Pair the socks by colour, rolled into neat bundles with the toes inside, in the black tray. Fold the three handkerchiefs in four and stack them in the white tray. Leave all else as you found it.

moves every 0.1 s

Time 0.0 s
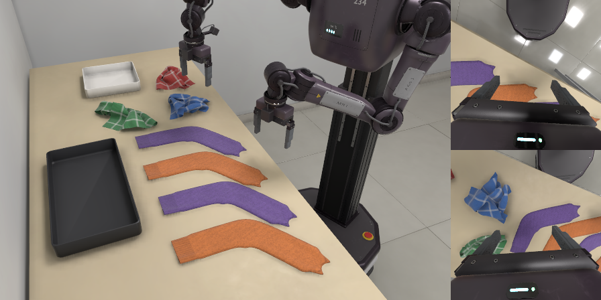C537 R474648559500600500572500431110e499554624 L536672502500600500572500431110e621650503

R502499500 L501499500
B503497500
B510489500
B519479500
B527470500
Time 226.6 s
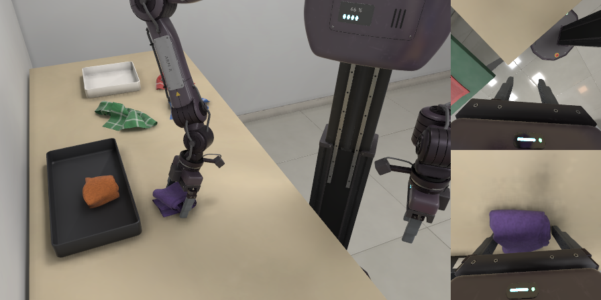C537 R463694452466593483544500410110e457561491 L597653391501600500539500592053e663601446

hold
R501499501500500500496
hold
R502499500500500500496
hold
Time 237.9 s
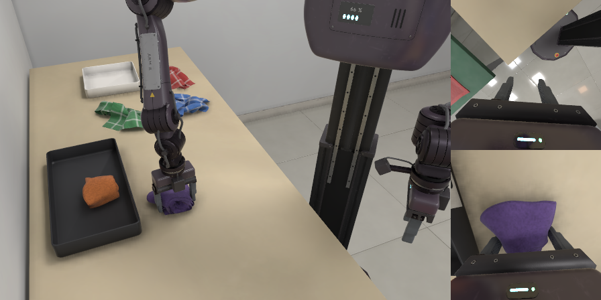C537 R464695452500600500589500545090e456559488 L597653391501600500539500592053e664601447

R501499500500500500497
hold
R501499500500500501497
hold
R501499500500500500497
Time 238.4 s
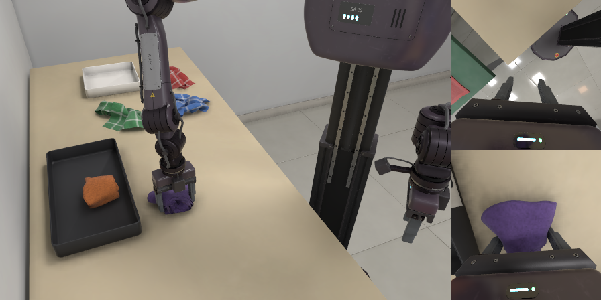C537 R464695452500600500589500545081e456559487 L597653391501600500539500592053e664601446

hold
R501499501499500500497
hold
R501499501500500500497
hold
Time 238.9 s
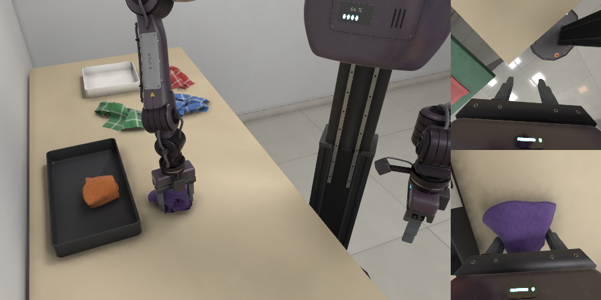C537 R464695452500600500589500545075e456559488 L597653391501600500539500592053e664601446

R501500500500500500497
hold
R501499500500500500497
hold
R501499500500500500497
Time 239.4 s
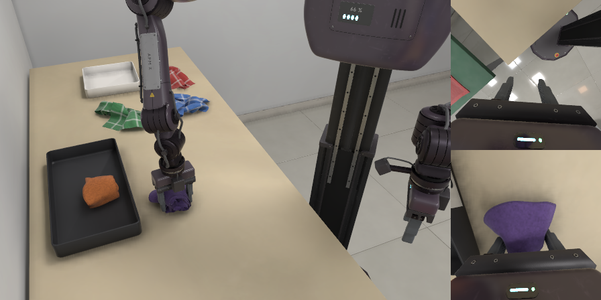C537 R464695452500600500589500545067e456559488 L597653391501600500539500592053e664601446

hold
R501499500500500501497
hold
R502499501500500500497
R501499501500500500494
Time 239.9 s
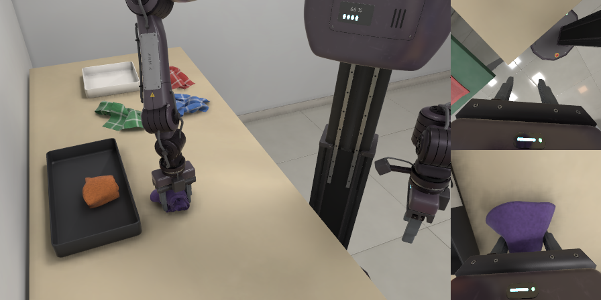C537 R464695452500600500589500545058e456559488 L597653391501600500539500592053e664601446

R501499501500500500494
R501498501500500500494
R501498500500500500494
R501499500500500500494
R501499500500500500494
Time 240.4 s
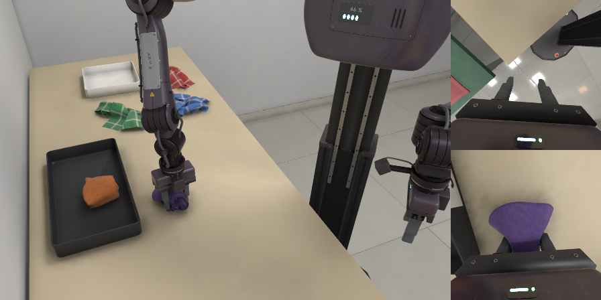C537 R464695452500600500589500545044e456559488 L597653391501600500539500592053e664601446

R501499501500500500494
R501499501500500500495
hold
hold
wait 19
R501499501500500501494
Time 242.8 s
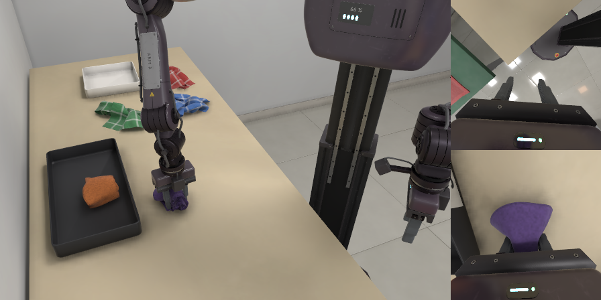C537 R464694452500600500589500545039e455559488 L597653391501600500539500592053e664601446

R501498501
R501497501
R500496500
R501494500500500500494
R501491501
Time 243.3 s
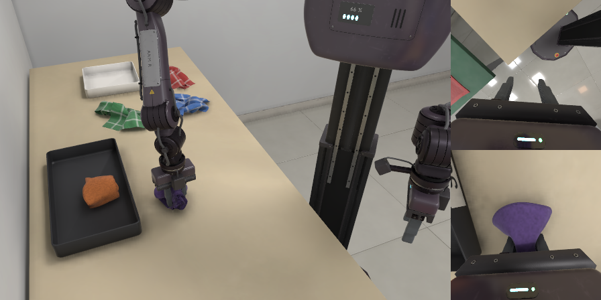C537 R464692452500600500589500545030e455558488 L597653391501600500539500592053e664601446

R501487501500500500494
R501485501
R499483501
R497486501
R498493501
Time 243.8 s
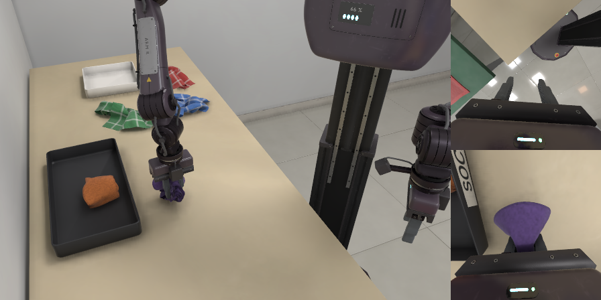C537 R463685452500600500589500545026e455552492 L597653391501600500539500592053e664601447

R501498501
R502499501500501500500
hold
hold
hold
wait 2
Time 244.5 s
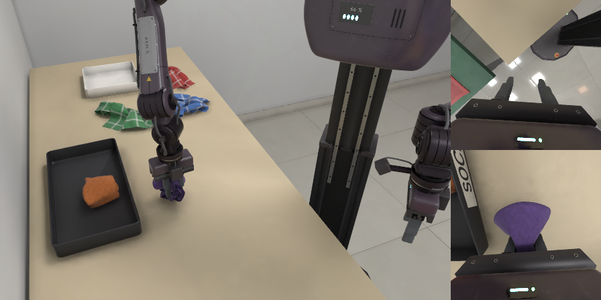C537 R463685452500600500590500544026e455552492 L597653391501600500539500592053e663601447

R499494501
R497489502
R495487503
R494487504
R491487504
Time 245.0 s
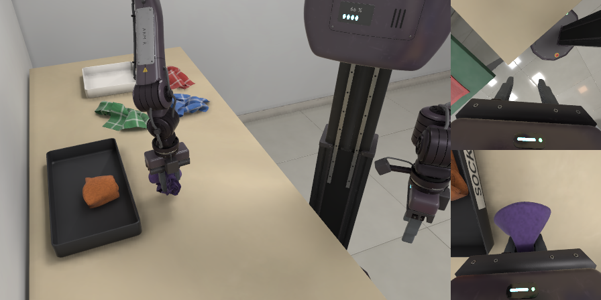C537 R460680454500600500590500544026e455548495 L597653391501600500539500592053e663601447

R489486505500501500500
R488485507
R485485509
R481485511500501500500
R478484513
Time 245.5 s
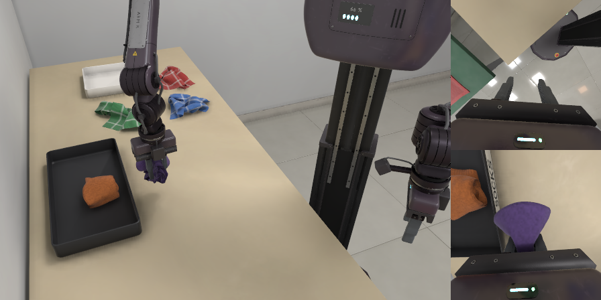C537 R451672458500600500590500543026e455541500 L597653391501600500539500592053e663601447

R475484515
R476485516500501500500
R485490510
hold
R501499500
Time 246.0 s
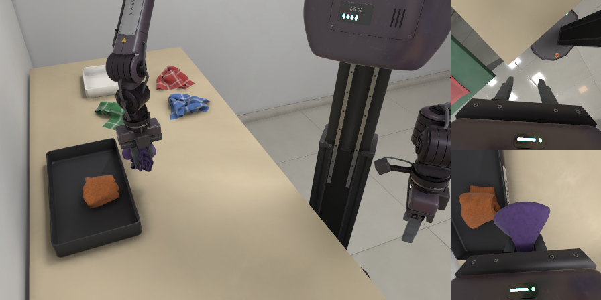C537 R442667463500600500591500542026e457536504 L597653391501600500539500592053e663601447

hold
hold
hold
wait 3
Re501501502 L501503500e500504499
R501498501e502503504 L501507500e500508499
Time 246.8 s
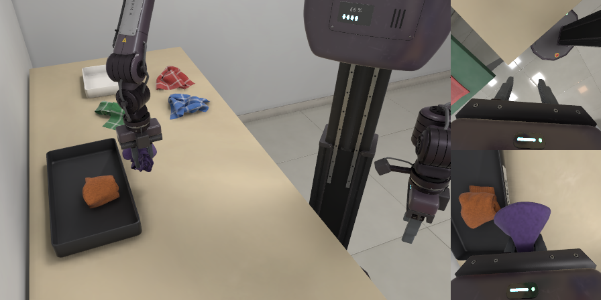C537 R442667463500600500591500542026e457536504 L597654391501600500539500592053e663602447

Re503504506 L502511501e500511499
R501498500e503505507 L502513501e500514499
Re504507507 L501516501e500517499
Re505508508 L501517500e500519498
Re505509509 L501518500e500520498
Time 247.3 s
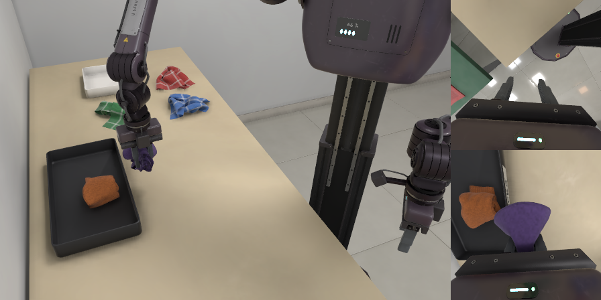C537 R442667463500600500591500542026e459539508 L597662391501600500539500592053e663610447

R501498500e506510509 L502519500e500520499
Re506510508 L502519501e500519499
Re505510507 L501517501e500518499
Re505509506 L501516500e500517499
R501500500e504508505 L501514500e500515499
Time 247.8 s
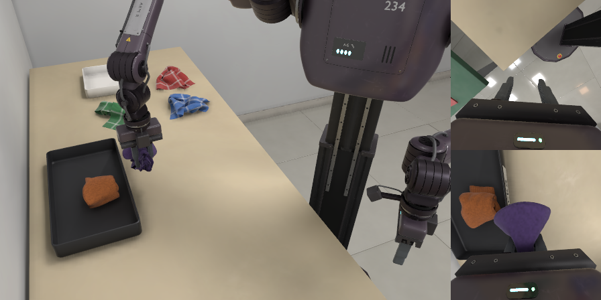C537 R442667463500600500591500542026e462544513 L597672391501600500539500592053e663620447

Re503507504 L501511500e500511499
L501507501e500507499
Le500504499
hold
hold
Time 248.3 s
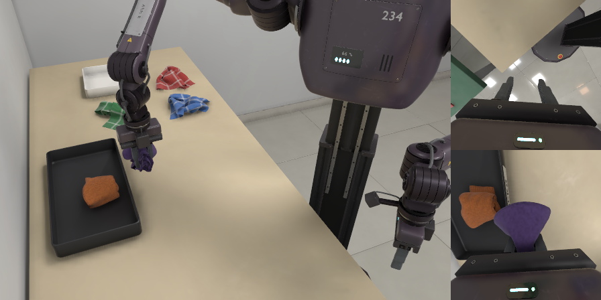C537 R442667463500600500591500542026e463547514 L597676391501600500539500592053e664624446

R498500503
R485500511 L501501500
R471500520500501500500
R464501523
R464503522500501501500
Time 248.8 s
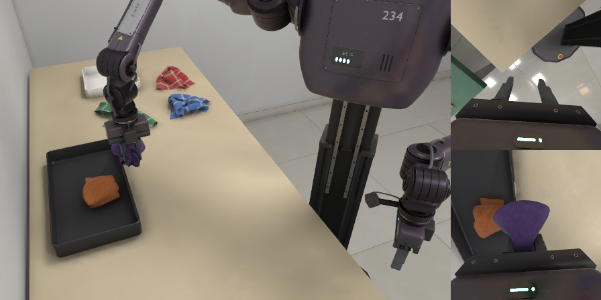C537 R431667470500600500591500541026e463546514 L597676391501600500539500592053e663624447

R467504521500502501500
R470504520
R471504518500501500500
R473504517500502500500
R475505515
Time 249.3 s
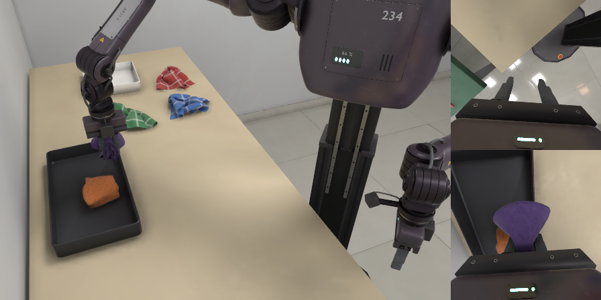C537 R414670480500600500592500538026e460550511 L597676391501600500539500592053e663624447

R476506514500501501500
R477508514
R478509513
R479511512
R479513512
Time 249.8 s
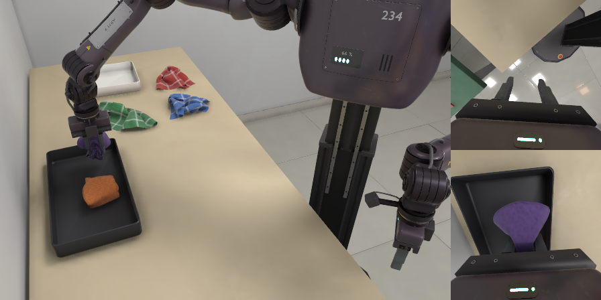C537 R400676488500600500593500538026e457557505 L597676391501600500539500592053e663624447

R481514511
R484514509
R489514507
R494513505
R499512503
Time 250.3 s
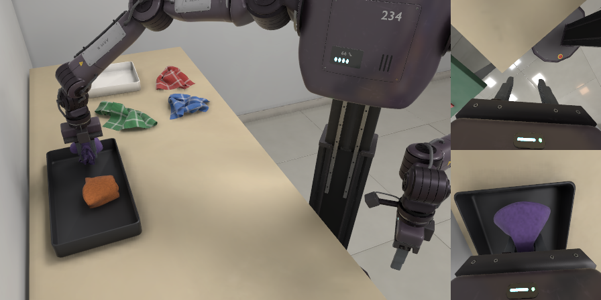C537 R392684492500600500593500538026e455569496 L597676391501600500539500592053e663624447

R503511502
R506510503
R507509503
R507508503
R507507502
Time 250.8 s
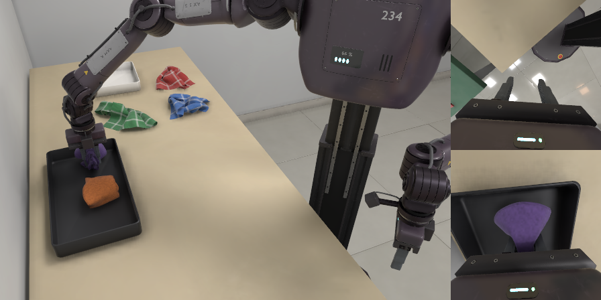C537 R394690493500600500593500538026e455572496 L597676391501600500539500592053e663624447

R506505502
R504504501
R503503501
R503502501
hold
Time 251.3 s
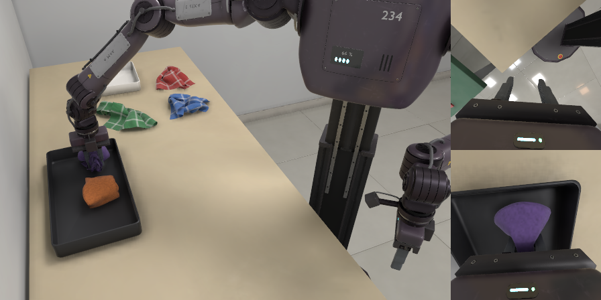C537 R395693494500600500593500538026e455573496 L597676391501600500539500592053e663624447

hold
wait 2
R501500500500500500517
R501501500500500500534
R500501500
R500500500500500500540
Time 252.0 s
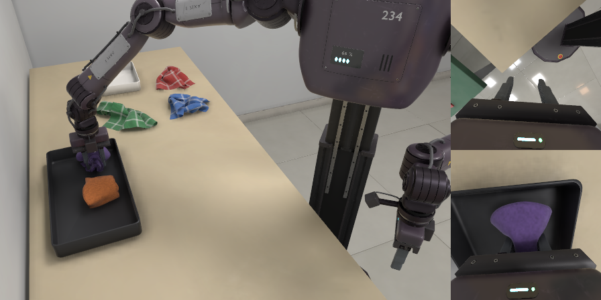C537 R395694494500600500593500538043e455574495 L597676391501600500539500592053e663624447

R500499500500500500530
R500498500500500500529
R500497500
R500497500500500500514
R500497500
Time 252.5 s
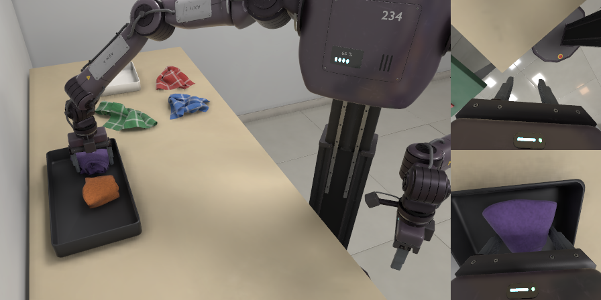C537 R394693493500600500593500538100e455574494 L597676391501600500539500592053e663624447

hold
R501497500
R501496500
R501495501
R502495501
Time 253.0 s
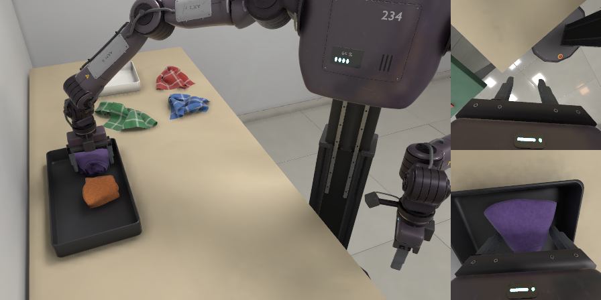C537 R394692493500600500593500538100e455573495 L597676391501600500539500592053e663624447

R502494500
R501494500
R501492501
R502488501
R502483501
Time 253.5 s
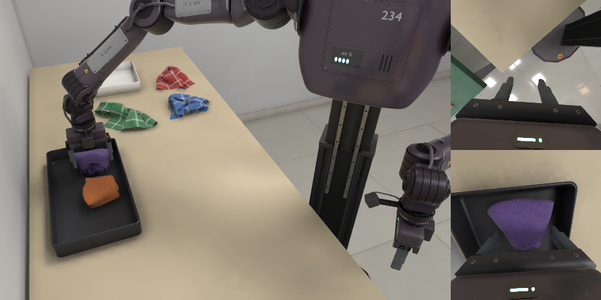C537 R394688493500600500593500538100e455570497 L597676391501600500539500592053e663624447

R502480500
R502477501
R502474501
R502471501
R503471500
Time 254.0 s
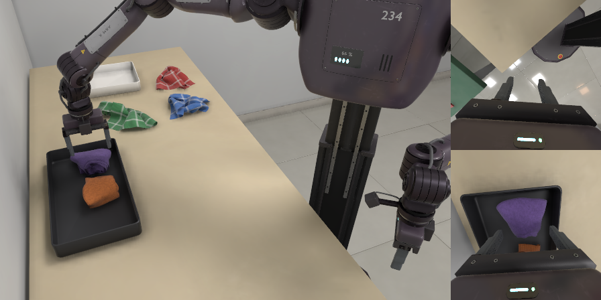C537 R394675493500600500593500538100e456560503 L597676391501600500539500592053e663624447

R502481501
hold
hold
hold
R501492508500493500497
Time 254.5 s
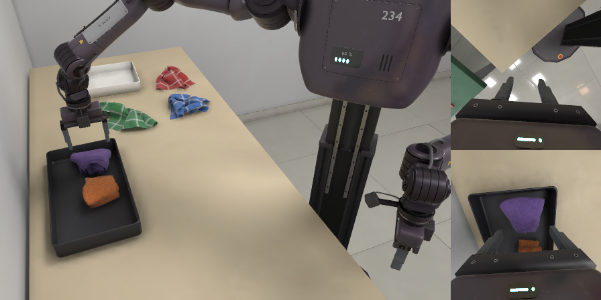C537 R394671493500600500593500538100e457557504 L597676391501600500539500592053e663624447

R501484515500486500495
R500481518500483500500
R500483517500483500500
R500484517500483500500
R500485517500483500495e504493507
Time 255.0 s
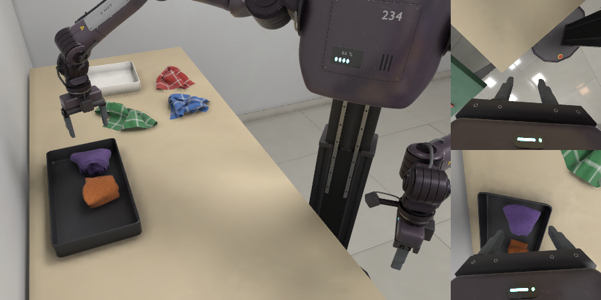C537 R394663501500600500579500561095e459551508 L597676391501600500539500592053e663624447

R500487517500484500500
R500489516499484500500
R500490517500483500500
R500491517500483500500
R500492517500483501500
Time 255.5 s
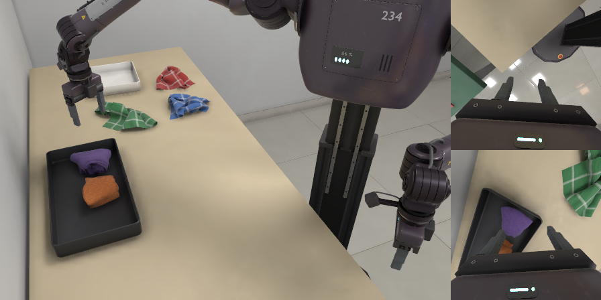C537 R393657511500600500552500585090e460548510 L597676391501600500539500592053e663624447

R501492517500483501497
R501493517500483500500
R501493516500484500500
R501493516500484500500
R501493517500483500500
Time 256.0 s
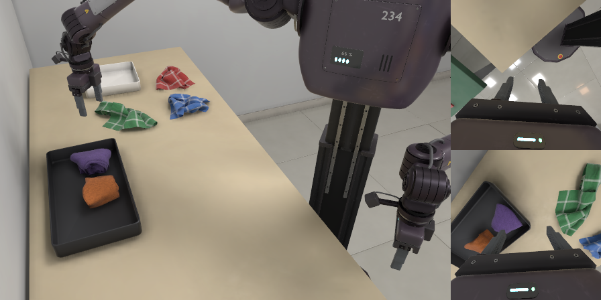C537 R393653520500600500523500597087e461544510 L597676391501600500539500592053e663624447

R501493517500483500500
R501493517500483500497
R501494516500483500500
R501494516500484500500
R501495517500484501500
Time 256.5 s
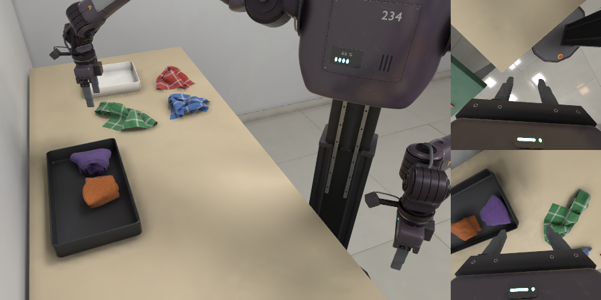C537 R392650529500600500490500599084e461543510 L597676391501600500539500592053e663624447

R501495517500483501500
R501496516500483500500
R502496516500484500497
R502497516500484500500
R501497516500483500496
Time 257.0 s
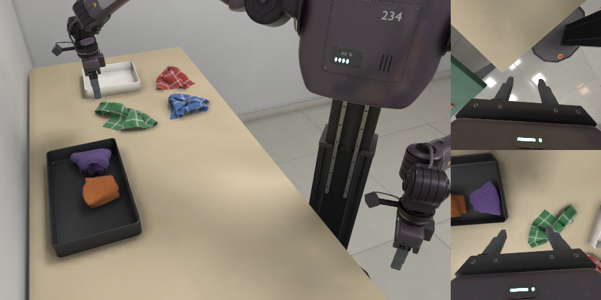C537 R392649538500600500459500591084e461543510 L597676391501600500539500592053e663624447

R501498516500483500500
R502498515500485500500
R502498509500490501500
hold
R502499500500500500500
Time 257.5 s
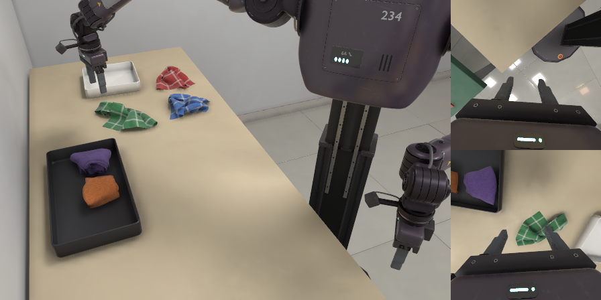C537 R392648544500600500439500580080e461544511 L597676391501600500539500592053e663624447

hold
R501499500
hold
hold
R502499498
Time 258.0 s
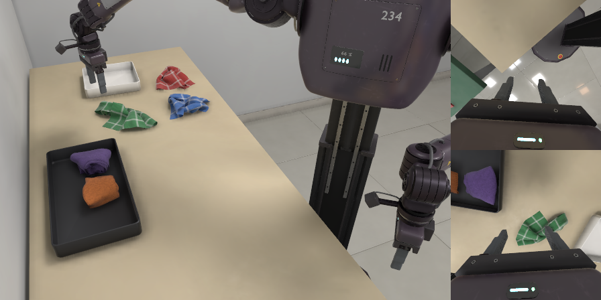C537 R392648544500600500440500580080e461545510 L597676391501600500539500592053e663624447

R502499495 B499498498
R502499492 B498496496
R502500490500499500500 B498495495
R502500488500498500500 B498494494
R503499485500498500500 B497493492
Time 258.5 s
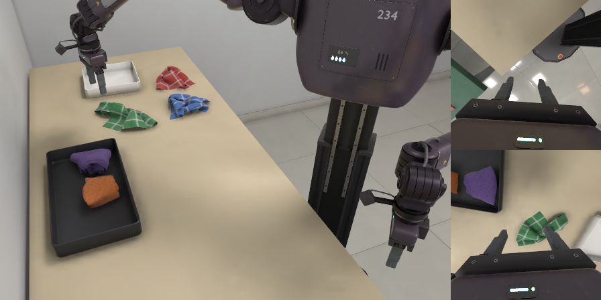C537 R392649544500600500440500580080e460542512 L594676392501600500540500591053e661624447

R503498481500498500500 B496491491
R503498479500498500500 B496490490
R503499477499498500500e502493499 B496490489
R503500475499497500500 B495489487
R504499472500497500500 B495488486
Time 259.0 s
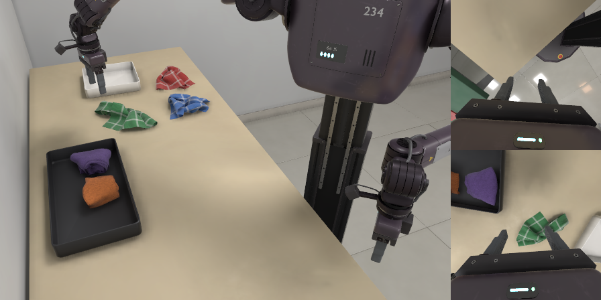C537 R392648543500600500440500580080e458537520 L587676396501600500544500590053e656623448

R505498472500497500500 B494487486
R504499470500497500500 B494486486
R504499469500497500500 B494485485
R504499468500497500500 B494485484
R505500467500497500500 B494486484
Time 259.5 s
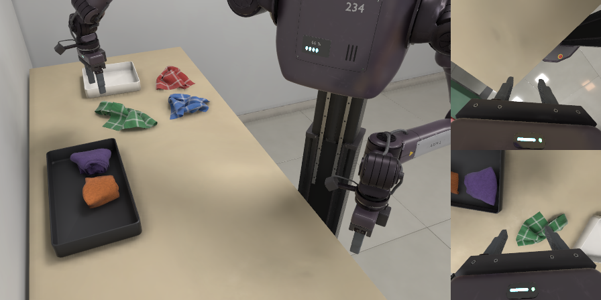C537 R392648544500600500440500580080e456532531 L577676402501600500549500587053e649623450

R505499467500497500500 B494486484
R505498467500497500500 B493485484
R505499467499497500500 B493485484
R505500468499497500500 B494485484
R505499469500497500500 B494485485
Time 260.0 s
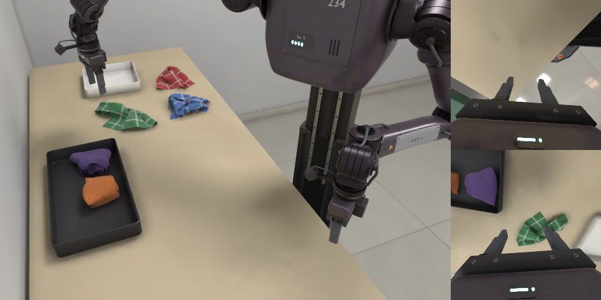C537 R392648544500600500440500580080e453530543 L567676409501600500555500584053e642623453

R504498469500496500500 B494486485
R504499471500497500500 B494487486
R505499473500497501500 B495488486
R505499474 B495488487
R504498476500498500500 B496489488
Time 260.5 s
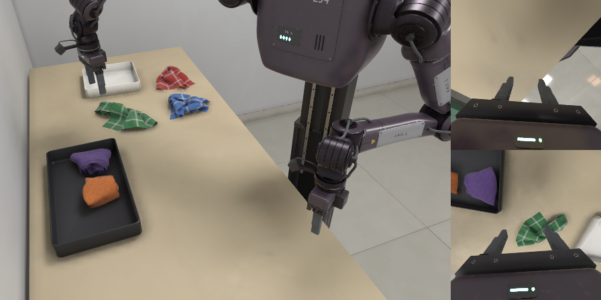C537 R392648544499600500439500580080e451529554 L559676416501600500559500581053e635623456

R503499478500497500500e497506500 B496490490
R503499481 B496491491
R503499483499499500500 B496492492
R503499486500499500500 B497494493
R503499489500498500500 B498495494
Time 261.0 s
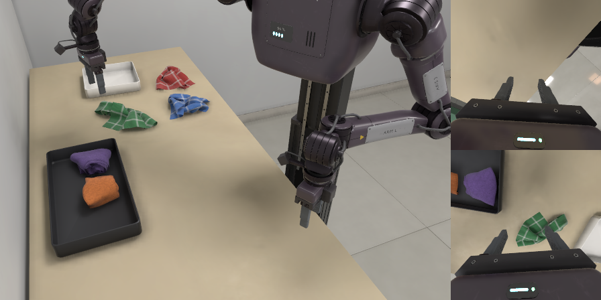C537 R391648544500600500440500580080e449531561 L553676421501600500562500579053e631623458

R503498491 B499496496
R502499494 B499497497
hold
R502499500
hold
